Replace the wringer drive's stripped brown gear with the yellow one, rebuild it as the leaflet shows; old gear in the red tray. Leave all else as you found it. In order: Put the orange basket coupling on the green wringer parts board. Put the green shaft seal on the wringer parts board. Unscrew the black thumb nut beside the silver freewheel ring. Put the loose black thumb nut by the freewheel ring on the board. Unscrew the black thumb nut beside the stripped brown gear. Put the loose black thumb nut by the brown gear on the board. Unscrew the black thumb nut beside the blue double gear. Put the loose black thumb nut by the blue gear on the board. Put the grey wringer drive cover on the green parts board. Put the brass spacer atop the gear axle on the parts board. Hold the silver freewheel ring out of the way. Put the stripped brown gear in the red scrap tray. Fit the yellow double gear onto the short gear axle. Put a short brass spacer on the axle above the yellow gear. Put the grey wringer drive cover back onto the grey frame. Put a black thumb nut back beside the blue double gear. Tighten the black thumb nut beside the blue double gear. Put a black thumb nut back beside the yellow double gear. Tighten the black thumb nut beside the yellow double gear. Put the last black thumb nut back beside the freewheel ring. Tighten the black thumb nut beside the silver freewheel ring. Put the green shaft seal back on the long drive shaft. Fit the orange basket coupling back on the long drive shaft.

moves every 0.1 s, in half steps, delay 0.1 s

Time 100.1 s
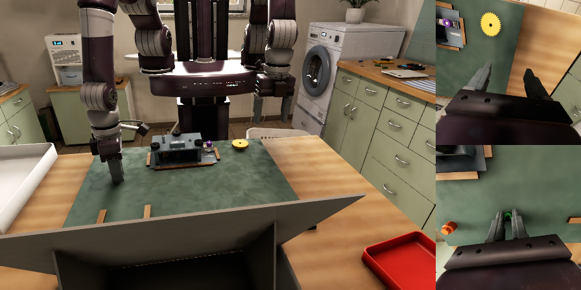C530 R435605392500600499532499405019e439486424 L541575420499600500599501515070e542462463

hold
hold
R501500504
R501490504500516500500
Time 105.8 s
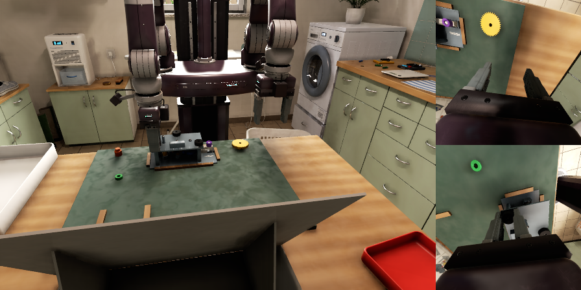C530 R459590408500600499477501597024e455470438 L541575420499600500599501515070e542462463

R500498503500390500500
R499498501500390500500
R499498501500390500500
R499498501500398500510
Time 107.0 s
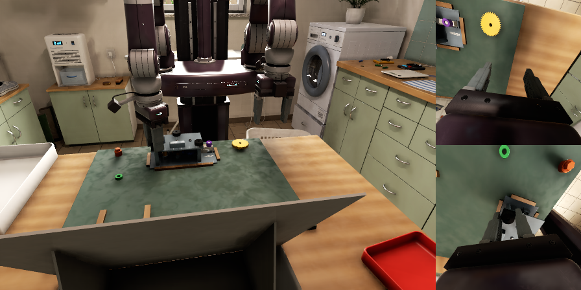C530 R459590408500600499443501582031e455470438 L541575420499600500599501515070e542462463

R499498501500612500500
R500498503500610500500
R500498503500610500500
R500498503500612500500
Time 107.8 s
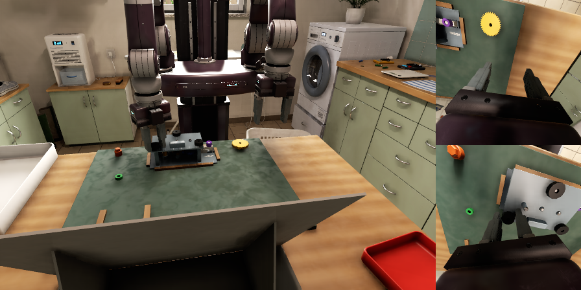C530 R459590408501600499587500549031e455470438 L541575420499600500599501515070e542462463

R500500503500610500500
R501498501500610500500
R500498500500612500500
R499498501500612500500
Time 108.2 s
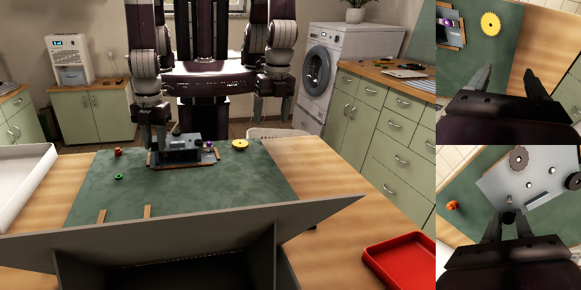C530 R459590408500600499592500460031e455470438 L541575420499600500599501515070e542462463

R500498503501610499500
R500498503500610500500
R500498503500610500500
R501498501500610500500
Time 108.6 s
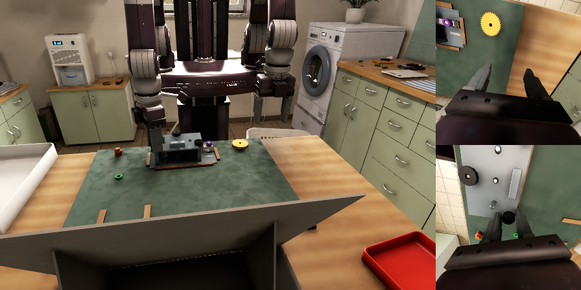C530 R459590408500600500532500405031e455470438 L541575420499600500599501515070e542462463

R501498501500610500500
R500500503500610500500
R500498503500612500500
R500498503500612500500
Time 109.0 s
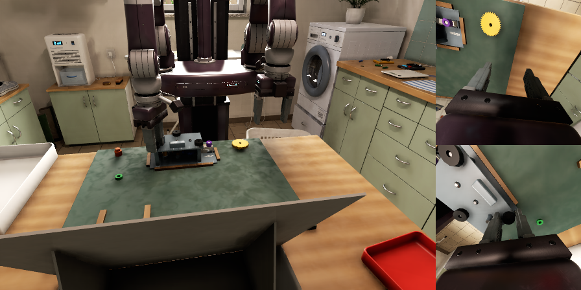C530 R459590408500600500461500408031e455470438 L541575420499600500599501515070e542462463

R500498500500610500500
R500498500500602500500
R500498503499564501500
hold
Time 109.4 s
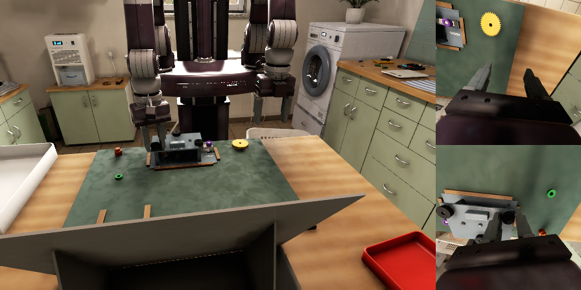C530 R459590408500600499407500463031e455470438 L541575420499600500599501515070e542462463

R500500503500502500500
hold
R500498500500500500500
hold
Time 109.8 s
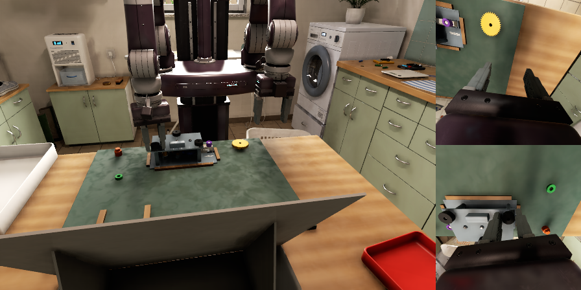C530 R459590408500600499407500464031e455470438 L541575420499600500599501515070e542462463

hold
R500498503500500500488
hold
hold
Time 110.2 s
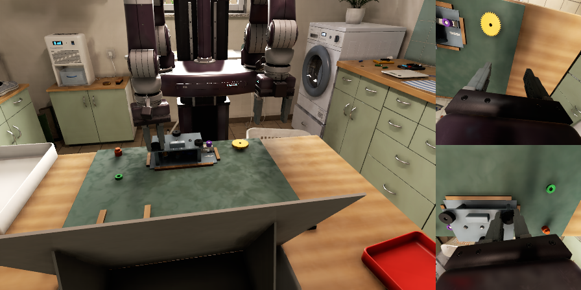C530 R459590408500600499407500464024e455470438 L541575420499600500599501515070e542462463

hold
R500498503500492500493
R500498503500454500504
R500498503500412500500
R500498503500394500500
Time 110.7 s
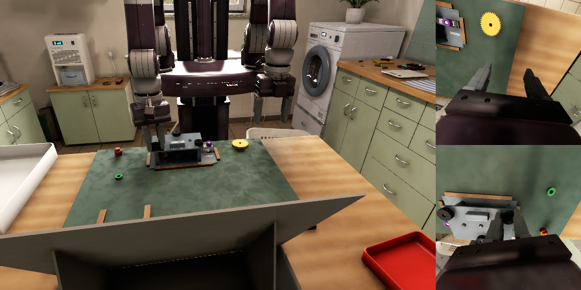C530 R459590408500600499417500444024e455470438 L541575420499600500599501515070e542462463

R500498503500390500500
R500498503500390500500
R500498503500388500500
R500498503499390499500
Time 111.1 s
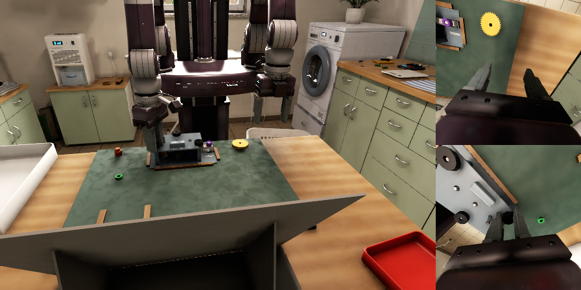C530 R459590408500600500475500403024e455470438 L541575420499600500599501515070e542462463

R500498503499390499500
R500498503500390500500
R500498503500388500500
R500498503499390499500
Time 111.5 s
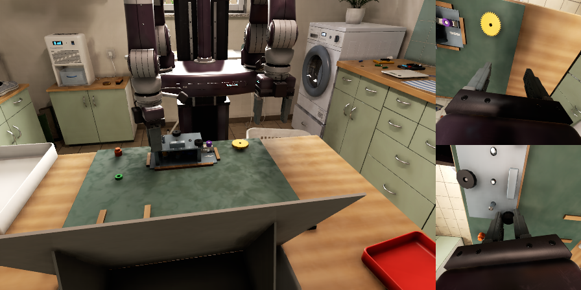C530 R459590408500600500554500416024e455470438 L541575420499600500599501515070e542462463

R500498503499388499500
R501498501500388500500
R501498501500390500500
R499498501499390499500
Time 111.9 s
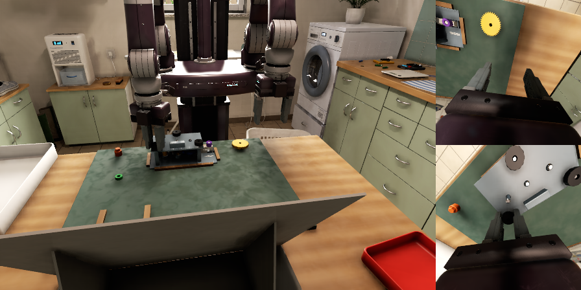C530 R459590408500600500600500494024e455470438 L541575420499600500599501515070e542462463

R499498501499390499500
R501498501500390500500
R501498501499388501500e502498493 Le500502500
R500498503500390500500
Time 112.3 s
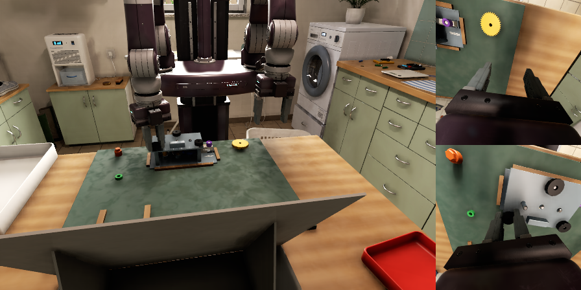C530 R459590408500600500572500569024e455470438 L541575420499600500599501515070e542462463

R500498503500390500500
R500498503499390499500
R500498503499388499500
R500498503499388501500
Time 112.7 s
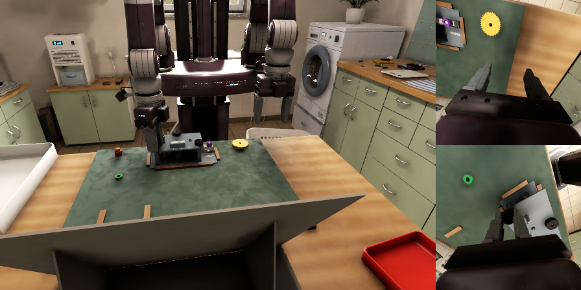C530 R459590408500600500508500600024e455470438 L541575419499600500599501515070e542462463

R500498503499390501500
R500498503499390499500
R500498503499388499500
R500498503499390499500
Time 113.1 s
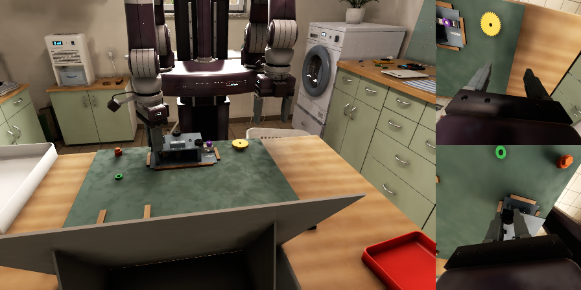C530 R459590408500600500425500566024e455470438 L541575419499600500599501515070e542462463

R500498503499398499510
R500498503499434499507
R501498501500484500500
R501500501500542500500
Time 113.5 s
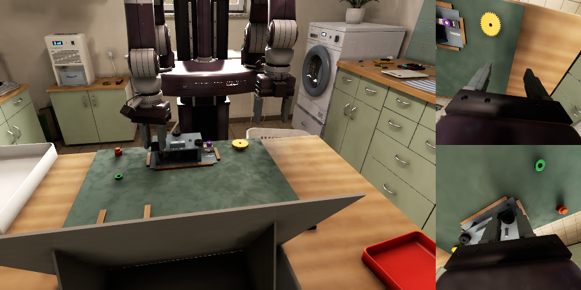C530 R459590408500600499401500513031e455470438 L541575420499600500599501515070e542462463

R500500500500588500500
R499498501500608500500
R500498503500612500500
R500498503500612500500
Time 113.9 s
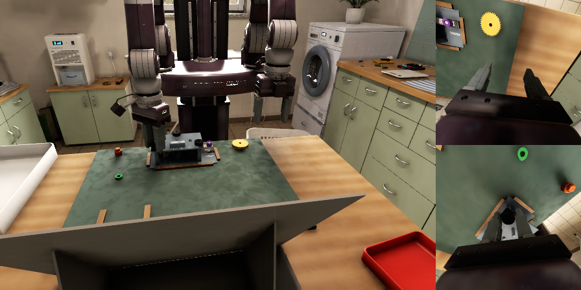C530 R459590408500600500421500561031e455470438 L541575419499600500599501515070e542462463

R500498503500610500500
R501498501500610500500
R501498501500610500500
R500498503500610500500
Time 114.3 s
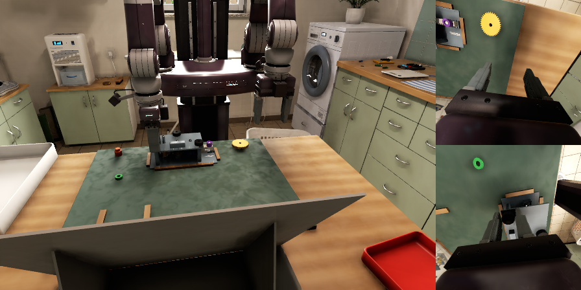C530 R459590408500600499492501600031e455470438 L541575420499600500599501515070e542462463

R500498503500610500500
R499498501500610500500
R500498500500610500500
R501500501501612499500
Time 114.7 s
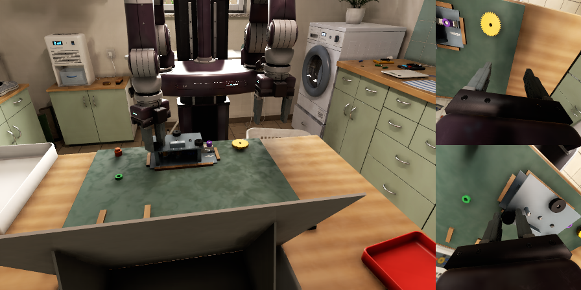C530 R459590408500600499575501566031e455470438 L541575420499600500599501515070e542462463

R500500503501612499500
R500498503500610500500
R500498503500608500500
R501498501500610500500
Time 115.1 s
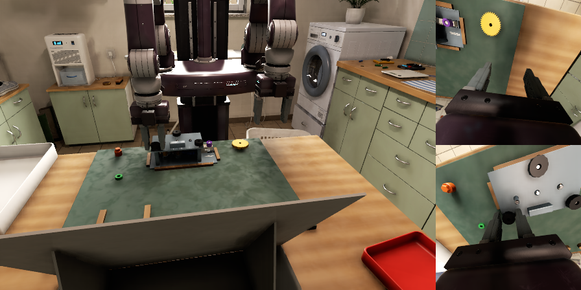C530 R459590408500600499599500490031e455470438 L541575420499600500599501515070e542462463

R501498501500612500500
R500498503500610500500
R500498503500610500500
R499498501500610500500
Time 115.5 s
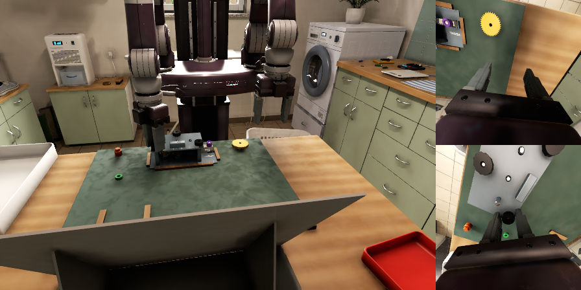C530 R459590408500600499568500426031e455470438 L541575420499600500599501515070e542462463

R500498500500610500500
R501500501500612500500
R501500501500612500500
R500498503500610500500
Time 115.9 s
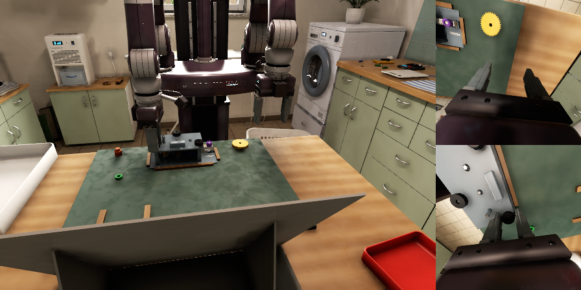C530 R459590408500600500481500402031e455470438 L541575420499600500599501515070e542462463

R500498503500610500500
R500498503499610501500
R499498501499604501500
R500498500500564500500
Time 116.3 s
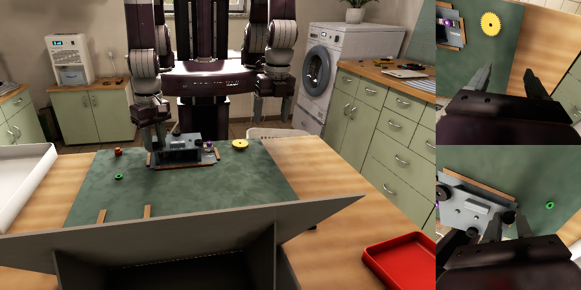C530 R459590408500600499415500447031e455470438 L541575420499600500599501515070e542462463

R501498501500522500500
hold
R500498503500500500500
hold
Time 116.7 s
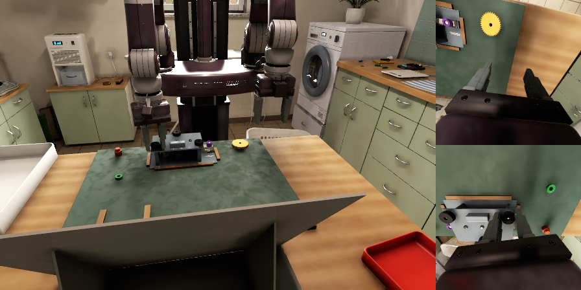C530 R459590408500600499407500464031e455470438 L541575420499600500599501515070e542462463

R499498501500500500488
hold
hold
hold
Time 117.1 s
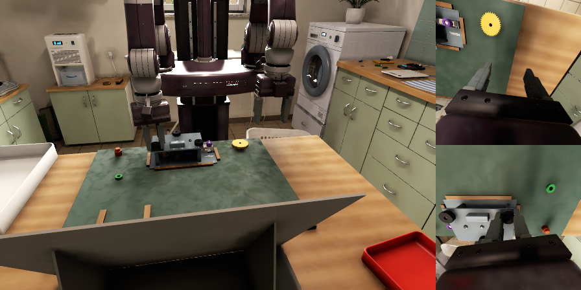C530 R459590408500600500407500464025e455470438 L541575420499600500599501515070e542462463

R501498501500492500493
R501498501499454499504
R501498501499412499500
R500498503500394500500
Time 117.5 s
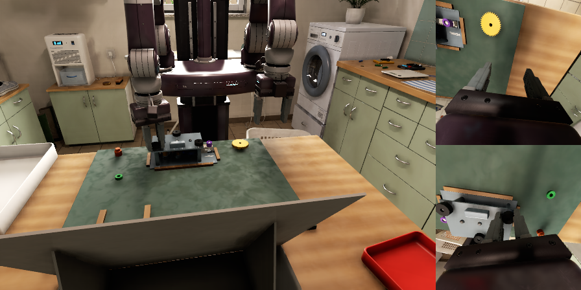C530 R459590408500600499424500435025e455470438 L541575420499600500599501515070e542462463

R500498503500390500500
R500498503500388500500
R500498503500388500500
R500498503499390499500
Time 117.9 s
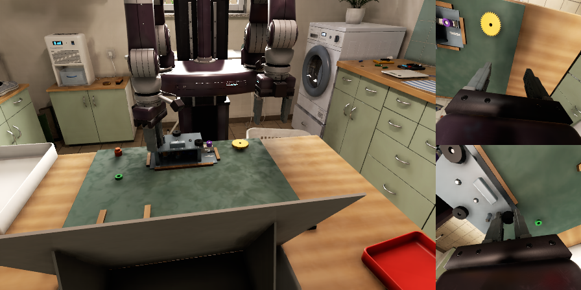C530 R459590408500600500486500401025e455470438 L541575419499600500599501515070e542462463

R500498503499390499500
R501498501500388500500
R501498501500388500500
R500498503499390499500
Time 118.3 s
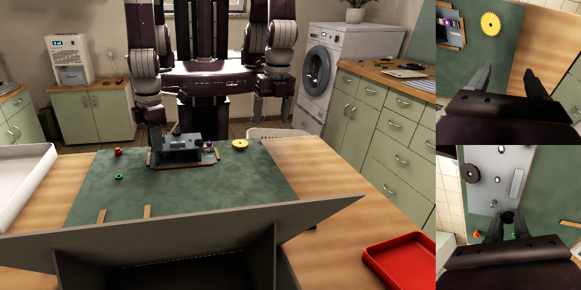C530 R459590408500600500571500430025e455470438 L541575420499600500599501515070e542462463

R500498503499390499500
R500498503500390500500
R500498503500390500500
R500498503499390499500
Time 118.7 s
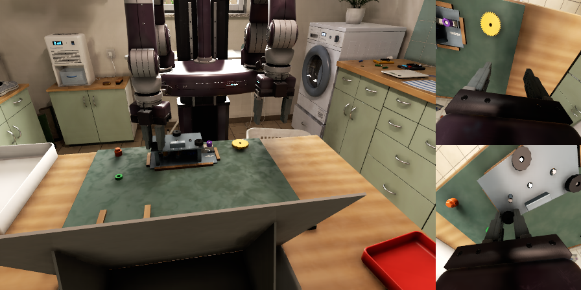C530 R459590408500600500600500494025e455470439 L541575420499600500599501515070e542462463

R500498503499390499500
R500498503500390500500
R500498503500390500500
R500498503500390500500
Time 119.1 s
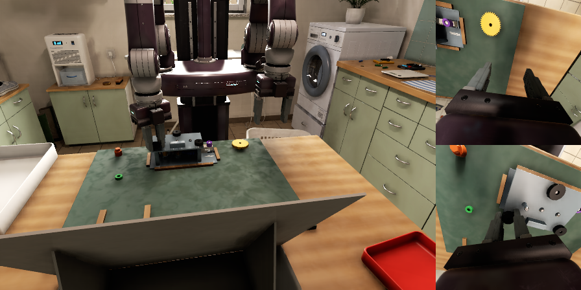C530 R459590408500600499565500576025e455470439 L541575420499600500599501515070e542462463

R500498503500388500500
R500498503500388500500
R500498503500390500500
R499498501499390499500
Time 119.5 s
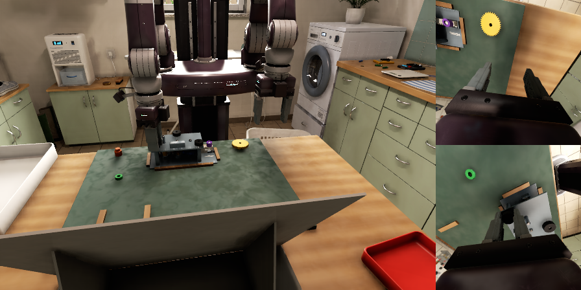C530 R459590408500600500498500600025e455470439 L541575420499600500599501515070e542462463

R499498501499390499500
R499498501500388500500
R500498503499388501500
R500498503499390499500
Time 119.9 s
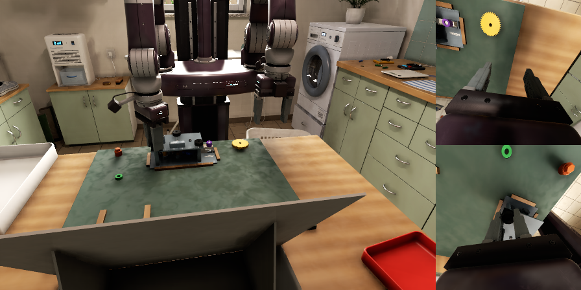C530 R459590408500600500418500558025e455470439 L541575420499600500599501515070e542462463

R500498503499398499510
R500498500500436500507
R500498500500476500500
hold
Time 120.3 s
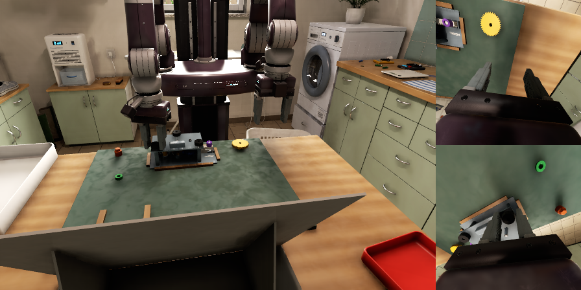C530 R459590408500600500401500512032e455470439 L541575420499600500599501515070e542462463

R500500503499508499500
R500500503500544500500
R500498503500582500500
R501498501500600500500
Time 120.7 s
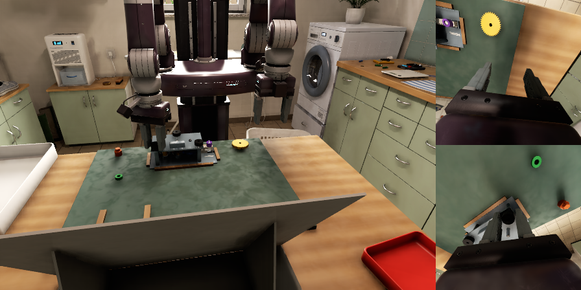C530 R459590408500600500409500542032e455470439 L541575420499600500599501515070e542462463

R500498503500604500500
R500498503500604500500
R500498503500604500500
R501498501500604500500
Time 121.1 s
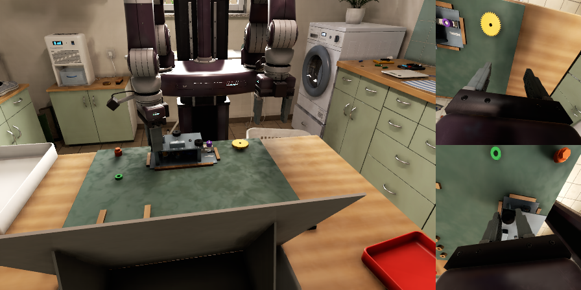C530 R459590408500600499456501590032e455470439 L541575420499600500599501515070e542462463

R500498500500606500500
R499498501501604501500
R500500503501604501500
R501500501500604500500
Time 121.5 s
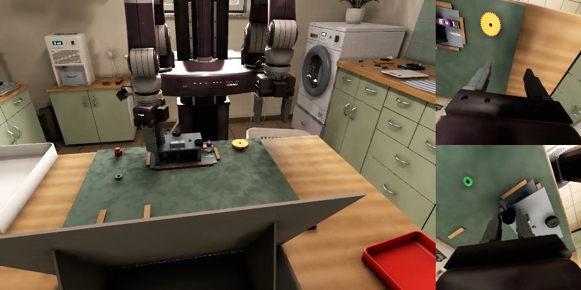C530 R459590408500600499541501591032e455470439 L541575420499600500599501515070e542462463

R501498501500604500500
R500498503500604500500
R500498503500604500500
R500498503500606500500
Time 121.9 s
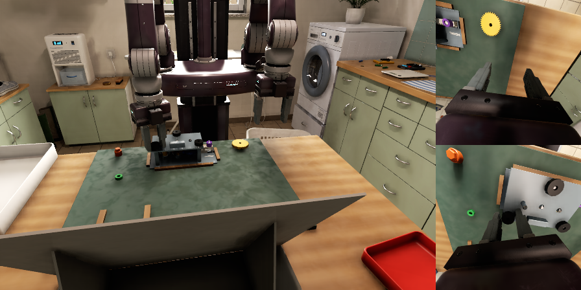C530 R459590408500600499589501545032e455470439 L541575420499600500599501515070e542462463

R499498501500598500500
R500498503500560500500
R501498501499522499500
hold
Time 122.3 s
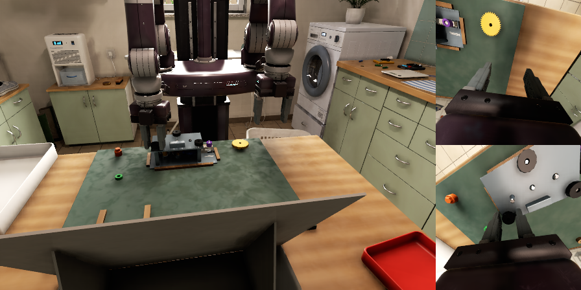C530 R459590408500600499599500490032e455470439 L541575420499600500599501515070e542462463

R500498503500498500488
hold
R500500503500500500500
hold
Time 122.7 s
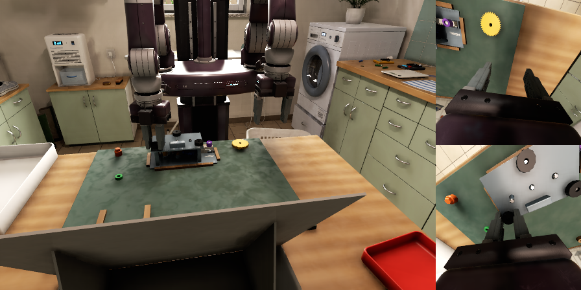C530 R459590408500600499599500490024e455470439 L541575420499600500599501515070e542462463

R500500503500492500493
R500500503500456500504
R500498503500418500500
R500498503500400500500
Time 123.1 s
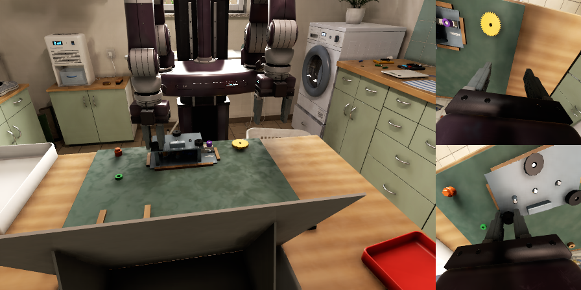C530 R459590408500600499599500511024e455470439 L541575420499600500599501515070e542462463

R500500503500396500500
R500500503500396500500
R500498503500394500500
R501498501500394500500
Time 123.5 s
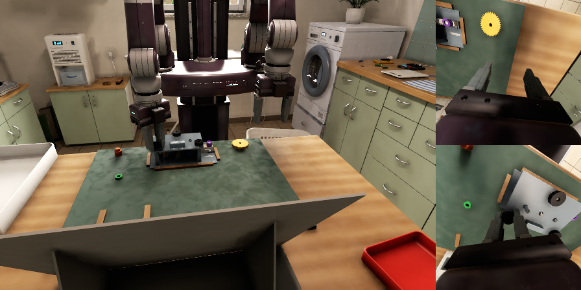C530 R459590408500600499563500578024e455470439 L541575420499600500599501515070e542462463

R501498501500394500500
R500498503499396499500
R500500503499396499500
R500500503500396500500
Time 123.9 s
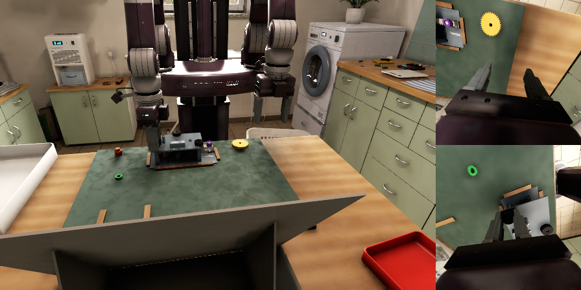C530 R459590408501600499490501599024e455470439 L541575420499600500599501515070e542462463

R500498503499396501500
R500498503499396501500
R501498501500396500500
R501500501500396500500
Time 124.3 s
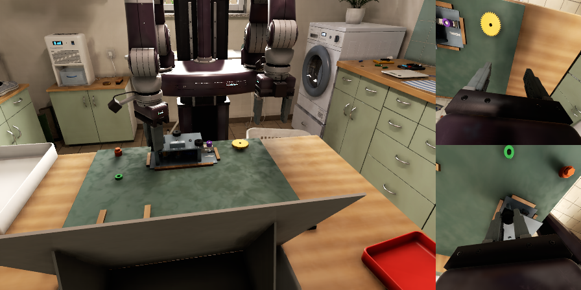C530 R459590408500600499423500563024e455470440 L541575420499600500599501515070e542462463

R500498503499402499500
R500496503499438499500
R500492503
hold
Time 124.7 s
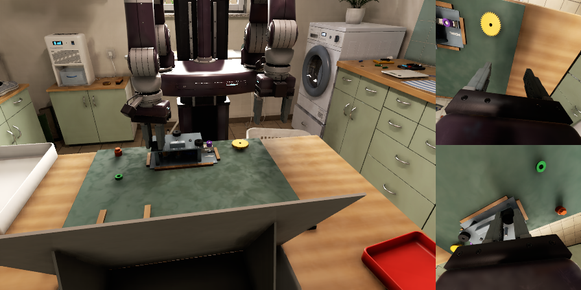C530 R459589408500600499401500512024e455470440 L541575419499600500599501515070e542462463

hold
hold
R500488500500544500490
R499480501500590500500
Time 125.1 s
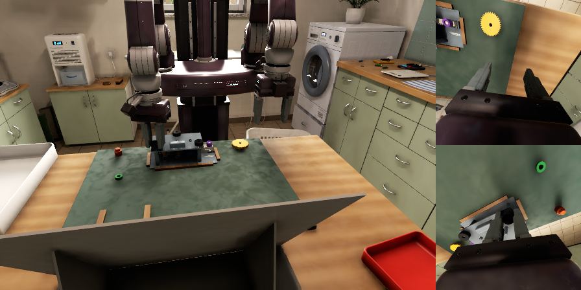C530 R459588408500600499403501524024e455469441 L541575419499600500599501515070e542462463

R497478503500608500500
R494482503501608501500
R486486499503608500500
R476490494500606500500
